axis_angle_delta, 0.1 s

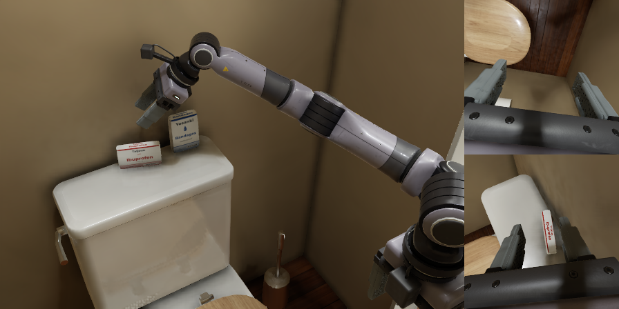R 495 -737 170, 61 -30 -73, -31 -94 13, 50. L 401 -42 246, 0 0 -100, 0 100 0, 94. Camera 774 152 835, -37 -66 -65, -87 49 0

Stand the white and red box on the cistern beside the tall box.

right position: -0.2 1.4 2.9; rotation: 0.68 0.62 0.39 0.1
left position: 0.0 0.0 0.0
